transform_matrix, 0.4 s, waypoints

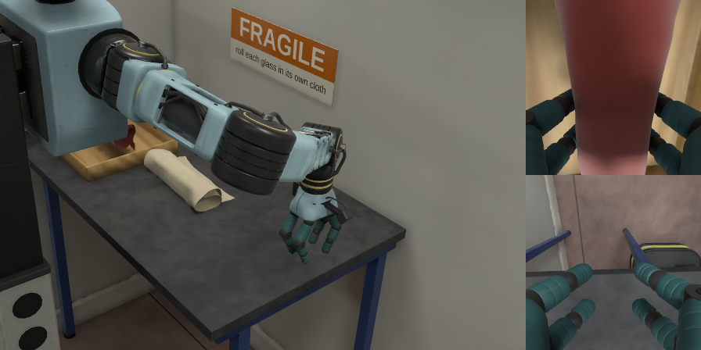R 340 -382 152, 0 0 -100, -100 0 0, 35, tips 18 -25 131, 19 25 131, -19 25 131, -19 -25 131. L 334 500 105, 12 0 -99, 99 2 12, 44, tips 19 29 130, 19 -31 131, -19 -32 131, -19 29 131. Base. Camera -395 -1102 896, 56 66 -50, 78 -62 5
right matrix: -0.003 -1.000 0.001 0.340 -1.000 0.003 -0.001 -0.382 0.001 -0.001 -1.000 0.152; gripper: 0.035; thumb: 0.018 -0.025 0.131; index: 0.019 0.025 0.131; middle: -0.019 0.025 0.131; ring: -0.019 -0.025 0.131
left matrix: -0.020 0.992 0.125 0.334 1.000 0.020 0.005 0.500 0.002 0.125 -0.992 0.105; gripper: 0.044; thumb: 0.019 0.029 0.130; index: 0.019 -0.031 0.131; middle: -0.019 -0.032 0.131; ring: -0.019 0.029 0.131
base: 0.000 0.000 0.000

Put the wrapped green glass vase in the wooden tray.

right matrix: -0.003 -1.000 0.001 0.340 -1.000 0.003 0.001 -0.383 -0.001 -0.001 -1.000 0.152
left matrix: -0.020 0.992 0.125 0.355 1.000 0.020 0.003 0.504 0.000 0.125 -0.992 0.066; gripper: 0.029; thumb: 0.019 0.006 0.123; index: 0.019 0.006 0.116; middle: -0.019 0.006 0.116; ring: -0.019 -0.006 0.117
